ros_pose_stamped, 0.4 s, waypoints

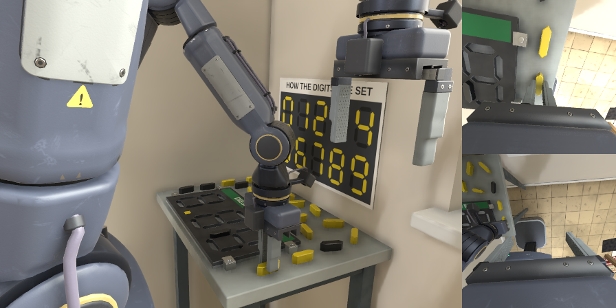R 422 -171 277, 0 0 -100, 0 -100 0, 110. L 404 19 16, 0 0 -100, 5 -100 0, 13. Base. Camera 102 -439 360, 42 87 -25, 90 -44 0
right_pose: {position: {x: 0.4220, y: -0.1706, z: 0.2772}, orientation: {x: -1.000, y: 0.000, z: 0.001, w: 0.000}}
right_gripper: {position: 0.1100}
left_pose: {position: {x: 0.4038, y: 0.0192, z: 0.0164}, orientation: {x: 1.000, y: 0.026, z: 0.000, w: 0.001}}
left_gripper: {position: 0.0130}
base: {forward: 0.0000, left: 0.0000, turn_left: 0.000}

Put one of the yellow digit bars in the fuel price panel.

right_pose: {position: {x: 0.4218, y: -0.1702, z: 0.2774}, orientation: {x: -1.000, y: 0.000, z: 0.001, w: 0.000}}
left_pose: {position: {x: 0.4034, y: 0.0207, z: 0.0347}, orientation: {x: 1.000, y: 0.023, z: 0.001, w: -0.001}}
left_gripper: {position: 0.0000}
base: {forward: 0.0000, left: 0.0003, turn_left: -0.001}
